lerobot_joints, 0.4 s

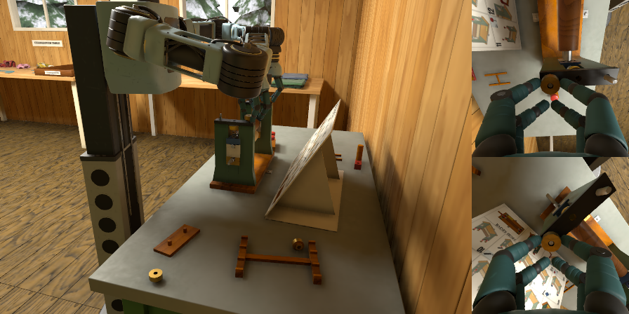R joints 73 27 -77 118 -101 101 149, 360 -33 241, 0 0 -100, -49 87 0, 26, tips 19 -20 131, 19 23 131, -19 10 127, -19 -8 127. L joints 97 66 -100 116 -89 86 -149, 426 266 242, -1 0 -100, -95 32 0, 26, tips 18 21 131, 19 -21 131, -19 -9 127, -19 8 127. Torso joints 765. Base. Camera 327 -1010 481, -2 93 -36, 100 2 1
{"right_j1.pos": 73.4, "right_j2.pos": 26.9, "right_j3.pos": -76.9, "right_j4.pos": 117.9, "right_j5.pos": -100.8, "right_j6.pos": 101.3, "right_j7.pos": 148.6, "right_grip.pos": 24, "right_thumb_x.pos": 18.6, "right_thumb_y.pos": -20.1, "right_thumb_z.pos": 130.8, "right_index_x.pos": 18.6, "right_index_y.pos": 22.5, "right_index_z.pos": 130.9, "right_middle_x.pos": -18.6, "right_middle_y.pos": 9.5, "right_middle_z.pos": 127.0, "right_ring_x.pos": -18.6, "right_ring_y.pos": -8.3, "right_ring_z.pos": 127.3, "left_j1.pos": 97.4, "left_j2.pos": 66.4, "left_j3.pos": -100.0, "left_j4.pos": 116.4, "left_j5.pos": -88.7, "left_j6.pos": 85.9, "left_j7.pos": -149.1, "left_grip.pos": 23, "left_thumb_x.pos": 18.1, "left_thumb_y.pos": 21.0, "left_thumb_z.pos": 130.9, "left_index_x.pos": 18.6, "left_index_y.pos": -21.2, "left_index_z.pos": 131.2, "left_middle_x.pos": -18.6, "left_middle_y.pos": -8.9, "left_middle_z.pos": 126.8, "left_ring_x.pos": -18.6, "left_ring_y.pos": 8.4, "left_ring_z.pos": 126.9, "t1.pos": 764.9, "forward.pos": 0.0, "left.pos": 0.0, "turn_left.pos": 0.0}

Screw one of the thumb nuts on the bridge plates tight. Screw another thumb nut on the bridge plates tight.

{"right_j1.pos": 76.3, "right_j2.pos": 25.6, "right_j3.pos": -79.7, "right_j4.pos": 119.6, "right_j5.pos": -98.8, "right_j6.pos": 99.3, "right_j7.pos": 93.5, "right_grip.pos": 30, "right_thumb_x.pos": 18.6, "right_thumb_y.pos": -25.2, "right_thumb_z.pos": 130.8, "right_index_x.pos": 18.6, "right_index_y.pos": 24.4, "right_index_z.pos": 131.3, "right_middle_x.pos": -18.6, "right_middle_y.pos": 23.2, "right_middle_z.pos": 130.4, "right_ring_x.pos": -18.6, "right_ring_y.pos": -23.4, "right_ring_z.pos": 130.8, "left_j1.pos": 98.3, "left_j2.pos": 68.5, "left_j3.pos": -100.7, "left_j4.pos": 120.7, "left_j5.pos": -88.6, "left_j6.pos": 86.1, "left_j7.pos": -88.1, "left_grip.pos": 30, "left_thumb_x.pos": 18.1, "left_thumb_y.pos": 24.4, "left_thumb_z.pos": 130.9, "left_index_x.pos": 18.6, "left_index_y.pos": -24.5, "left_index_z.pos": 131.1, "left_middle_x.pos": -18.6, "left_middle_y.pos": -22.6, "left_middle_z.pos": 130.3, "left_ring_x.pos": -18.6, "left_ring_y.pos": 23.0, "left_ring_z.pos": 130.4, "t1.pos": 764.6, "forward.pos": 0.1, "left.pos": -0.1, "turn_left.pos": 0.0}
